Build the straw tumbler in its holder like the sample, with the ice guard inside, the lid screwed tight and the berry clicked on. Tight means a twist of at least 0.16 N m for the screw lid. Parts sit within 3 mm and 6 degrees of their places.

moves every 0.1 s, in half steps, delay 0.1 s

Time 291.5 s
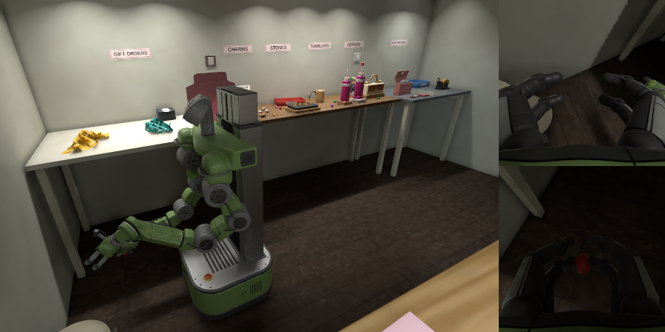C525 R309772559448571548567499574020t519483647i518518646m482518647r482482647e405707567 L332702470423564503504500600053t518535635i518466635m482465634r482535634e450690485

R500454500e501458502 L500456500e497458499
R501456502r500507497e501458502 L500456500e500458500
R501458502e500458500 L503456501e500458500
R500460500e500458500 L503460501e500460500
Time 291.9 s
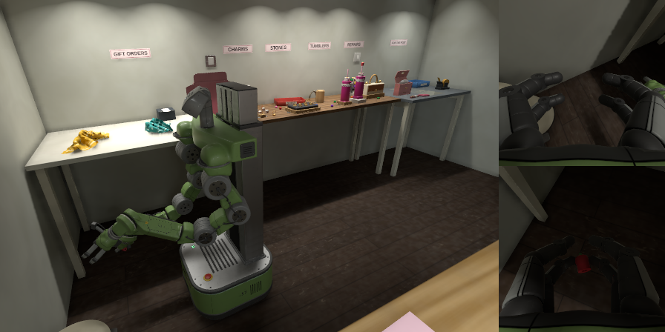C525 R309763559448571548567499574020t519483647i518518646m482518647r482482647e405698567 L332693470423564503504500600053t518535635i518466635m482465634r482535634e450682485

R500460500r500506498e500460500 L500460500e500460500
R502456499e500460500 L500458500e497460499
R500456500e500458500 L503456501e500460500
R500456500e500458500 L503456501e500458500
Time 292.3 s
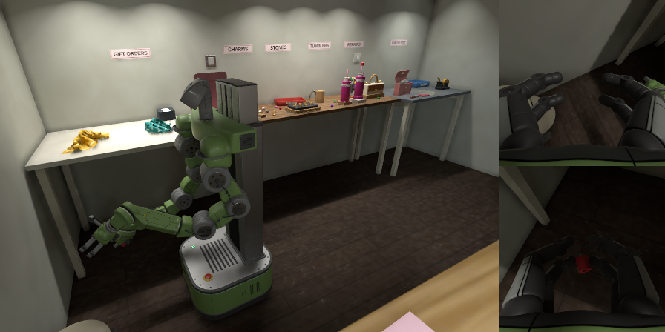C525 R309754559448571548567499574020t519483647i518518646m482518647r482482646e405689567 L332685470423564503504500600053t518535635i518466635m482465634r482535634e450673485

R500458500m500493497e500458500 L500460500e500458500
R502458499e500458500 L500460500e500460500
R502460499e500458500 L500458500e500460500
R500456500r500506499e500458500 L503454501e500458500
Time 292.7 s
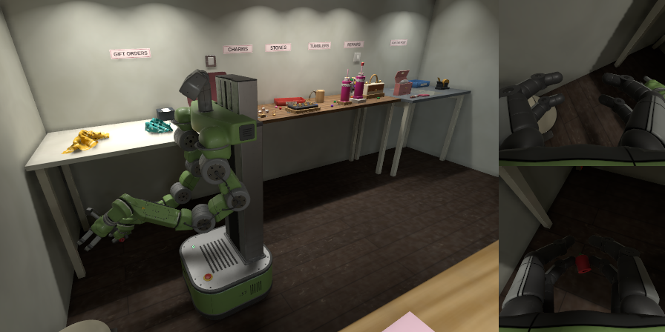C525 R309744559448571548567499574020t519483647i518518646m482518646r482482646e405678567 L332675470423564503504500600053t518535635i518466635m482465634r482535634e450662485

R500458500e500458500 L503456501e500458500
R500458500e500458500 L501458502e500458500
R501458502r500507498e500458500 L500458500e497458499
R500456500e500458500 L502458499e499460498
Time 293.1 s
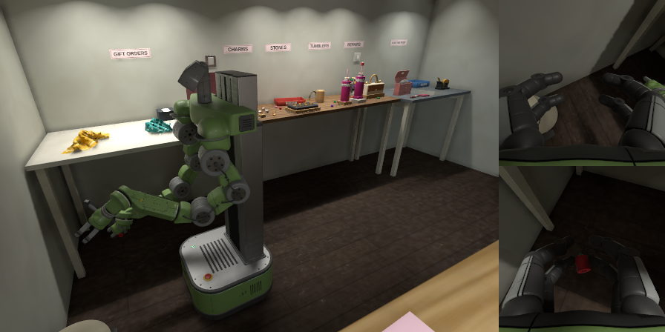C525 R308736559448571548567499574020t519483647i518518646m482518646r482482647e405669567 L332666470423564503504500600053t518535635i518466635m482465634r482535634e450653485

R500458500m500494499e500460500 L502458499e500460500
R500458500e500460500 L501460502e500460500
R501462502e500460500 L501462502e500462500
R503470501e499462498 L503468501e503464501
